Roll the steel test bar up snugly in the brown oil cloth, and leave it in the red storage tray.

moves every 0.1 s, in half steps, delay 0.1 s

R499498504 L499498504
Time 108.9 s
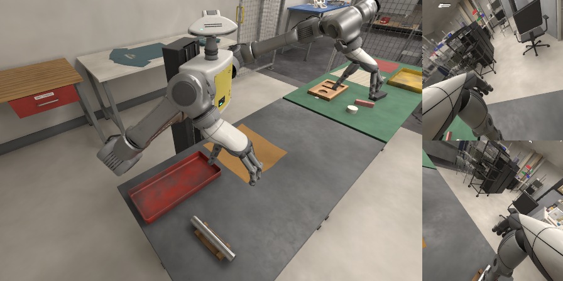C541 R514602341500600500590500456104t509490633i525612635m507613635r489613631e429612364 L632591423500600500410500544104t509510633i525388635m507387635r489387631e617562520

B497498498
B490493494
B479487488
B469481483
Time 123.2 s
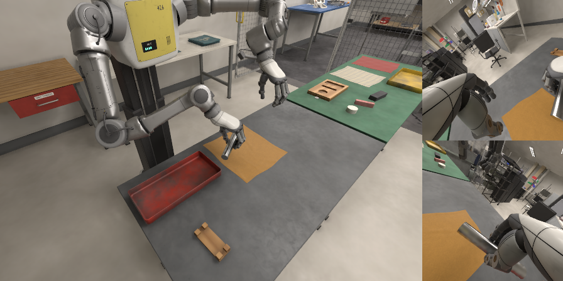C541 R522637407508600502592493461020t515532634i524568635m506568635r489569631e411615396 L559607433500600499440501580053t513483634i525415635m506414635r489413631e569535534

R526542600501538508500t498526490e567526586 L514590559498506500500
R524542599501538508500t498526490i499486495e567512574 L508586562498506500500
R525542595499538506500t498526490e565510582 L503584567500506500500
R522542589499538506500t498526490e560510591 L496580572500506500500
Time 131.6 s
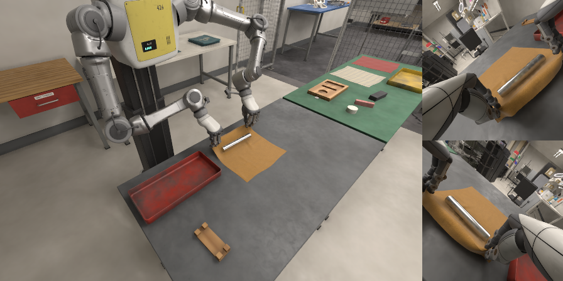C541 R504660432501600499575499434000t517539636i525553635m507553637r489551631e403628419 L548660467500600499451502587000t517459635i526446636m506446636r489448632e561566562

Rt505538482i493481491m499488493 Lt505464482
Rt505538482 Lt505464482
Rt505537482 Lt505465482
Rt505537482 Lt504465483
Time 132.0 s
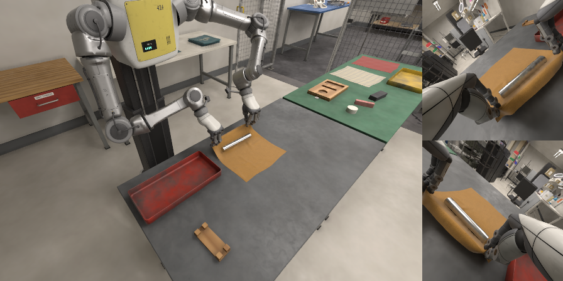C541 R504659432501600499575499434000t517541635i527552635m508553636r489551631e403628418 L548659467500600499451501587000t517457635i526446636m503450635r489450631e562565562

Rt505537482 Lt504465483
Rt505537482 Lt504465483
R496500499t505537482 Lt504465483
Rt505537482 Lt504465483
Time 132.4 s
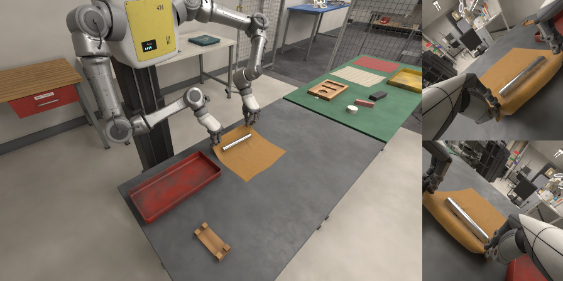C541 R504659432501600499575499434000t517541635i527552635m508553636r489551631e403628418 L548659467500600499451501587000t517457635i526445636m503450635r489450631e562565562

Rt505537482 Lt504465483
Rt505537482 Lt504465483
R500498498t505537482 L500498498t504465483
R511494486t505537482e513492484 L511494486t504465483
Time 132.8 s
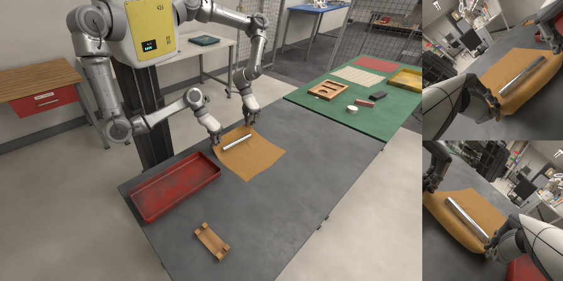C541 R504659432501600499575499434000t517541635i527552635m508553636r489551631e403628418 L548659467500600499451501587000t517457635i526445636m503450635r489450631e562565561

R521492469t505537482 L521490469t504465483
R530494454t505537482 L532492457t504465483
R537500449t505537482 L537500449t504465483
R537514451t505537482 L535514451t504465483
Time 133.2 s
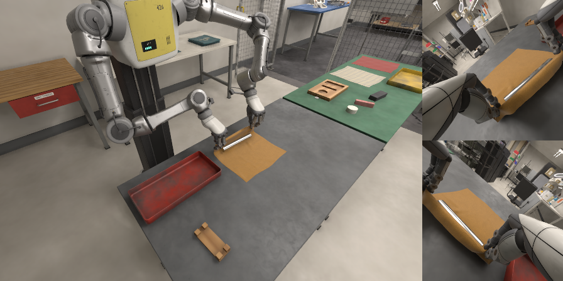C541 R511659423501600499575499434000t517541635i527552635m508553636r489551631e408626414 L555658459500600499451501587000t517457635i526445636m503449635r489450631e563564554

R531526459t505537482 L531526459t504465483
R519532471t505537482e511492486 L521532471t504465483
R509532483t505537482i493482491 L511530484t504466483m503509495
R501520492t503528487i495489494m498494495r500503500 L503518492t503475488i495514493m503504496r500495501
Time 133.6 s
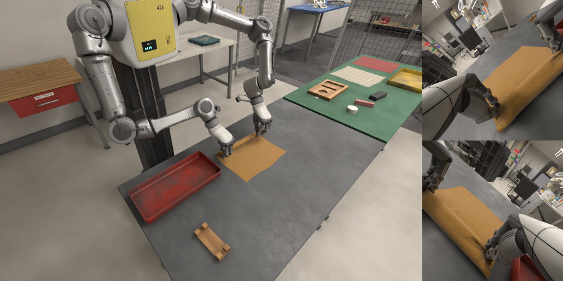C541 R517665417501600499575499434000t517541635i526552635m508553636r489551631e411624411 L560665452500600499451501587000t517456635i526445636m504449635r489450631e563567547

Rt501510495i498502499m499504498r500508500 L500506500t500493496i498499499m502495499r500493500
Rt499497499i500509500m499510499r500510500 Lt499506499i500490500m500488500r500491499
Rt499493500i499510500m500511500 Lt499509500i501491500m500488500r500492500
Rt498491501i499510500m500509500r500507500 Lt498510501i500493499m501490500r500491500
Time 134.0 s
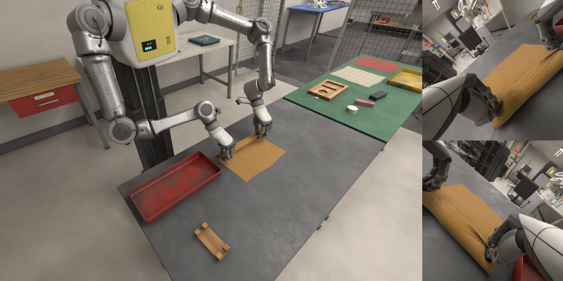C541 R516666416501600499575499434001t517542633i526559635m507560635r489560631e411624411 L561666452500600499451501587002t517457633i525439636m506440635r489442631e563568547

Rt499495501i499505500m500503500 Lt499505501i500498499m500497500
Rt500499500i500501500 Lt500501500r500497500
R498494500 L496494499t500498500m499500500
R499476494i500499500 L500476498t501494499i499502500m500501500r500504500
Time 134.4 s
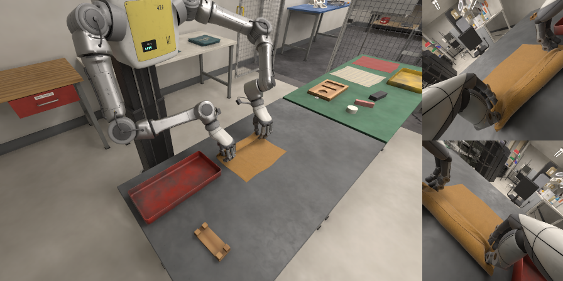C541 R517666416501600499575499434014t516536634i525566635m507565635r489565631e411624411 L561666452500600499451501587014t516464634i525435635m506434635r489435631e563568547

R499458494502500500500t500502500i500499500m500499500r500498500 L503456496t501488497i499505499m500502499
R496456513510504502500t501504500i500495500m500496500r500495500 L485456504505498509500t502480493i498511497m500505498
R492468537517508505500m500495500 L460468511509494518500t503472487i498516493m500509496r500502500
R486482559525510508500t501504500i500495500m500495500r500495500 L440480520514490523500t498509503i501497501m500499501r500501500
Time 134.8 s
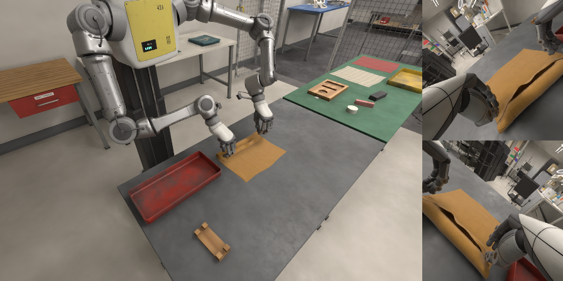C541 R516659418500600504574503433008t517539634i525563636m507563635r489562631e412624411 L559659452496600501450498587000t519451631i524440634m506438634r489439631e564563547

R484492568529512509500t501504500i500495500m500495500r500495500e515510533 L427492526516488527500t498509504i501500501m500500502r500504500
R486498573531512507500i500495500m500495500r500495500e516502515 L425498526515488529500t498507504m500500502r500504500
R486502571529512507500t501504500i500495500m500496500r500497500e515494494 L427502524516488527500t500500502i500502501m500504501r500504500
R484518558523510508500e508494489 L440518520513490520500t500497500i500503500m500504500r500503500
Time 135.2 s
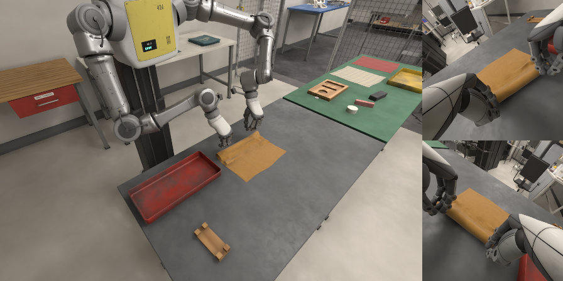C541 R513658436495596527567524429000t517543634i525556636m507556635r489556631e415625416 L542657459474596511445476580001t517457634i525440635m506440635r489443631e565562547

R485534540515506505500t501511496i498493497m500497498e498502502 L454536519508494513500t501497500i500504500m500505500
R488542524t503523490i496486494m499493497 L471544515505498509500i500505500
R491540515t503526488i496485493m499492496 L484542510t501488496i499506498m500503499
R493526505t501516493i498489495m500496498 L493524503t503474489i497513494m500506496
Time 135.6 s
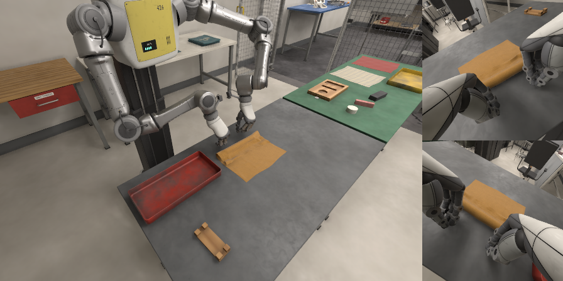C541 R511665442494594534564530429000t518547633i524556636m506553634r489555631e414626417 L535665462467593514445469577000t518455635i525443636m506445635r489445631e564566546

Rt501505498i501493498m501500500 L496508501t503471487i497514493m500507496
Rt500499500i502497499m501502501 Lt502482493i498510496m500504498
R498498500m500501501 Lt501493497i499506498m499501500
R500498498 L500498498t500501500i499502500m499499501
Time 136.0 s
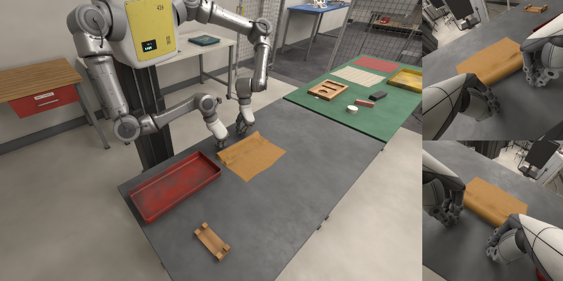C541 R511667442494594534564530429000t518545633i525556636m507553635r489555631e412627418 L535667462467594514445469578000t518451633i526442636m507445635r489445631e563568546

R513496482t500501499i500498499 L513496482t500501499i499502499
R526494464 L527494462
R535490451 L535488451m501500500
R537484447e538478470 L537482447
